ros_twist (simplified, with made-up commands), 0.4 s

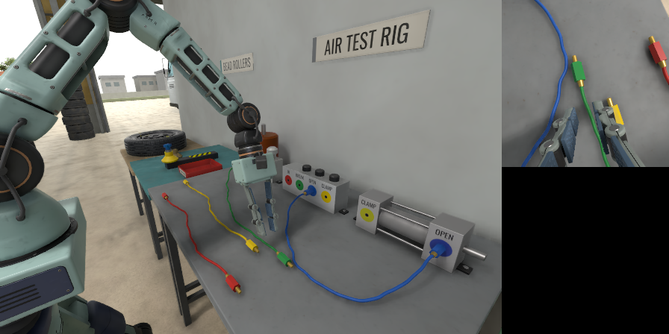R 488 -112 63, -2 -33 -94, -100 5 0, 24. Base. Camera 186 -521 409, 51 79 -34, 83 -55 -5

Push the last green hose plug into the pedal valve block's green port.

twist: {linear: {x: -0.004, y: -0.047, z: -0.081}, angular: {x: -0.01, y: 0.00, z: 0.00}}
gripper: {position: 0.024}
cmd_vel: {linear: {x: 0.000, y: 0.000}, angular: {z: 0.000}}
